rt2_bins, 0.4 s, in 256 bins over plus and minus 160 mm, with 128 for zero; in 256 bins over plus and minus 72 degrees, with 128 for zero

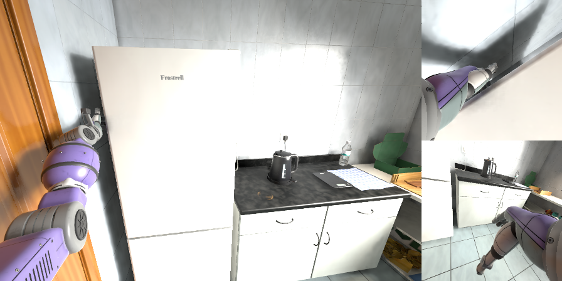R 329 -202 804, 21 31 -93, 97 -20 15, 96, tips 15 -12 123, 21 106 124, 4 106 125, -13 107 122. L 626 660 1347, 99 -13 0, -13 -99 0, 0, tips 64 -96 80, 23 -81 105, 4 -84 111, -13 -78 106. Base. Head 20 17. Camera 89 32 1481, 90 33 -29, 34 -94 0

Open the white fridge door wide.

0 128 128 128 128 128 128 0 128 128 128 128 128 128 128 128 128 128 128 128 131 122 128 128 128 128 255 128 128 128 128 128 128 128 128 128 128 128 128 128 128 128 128 128
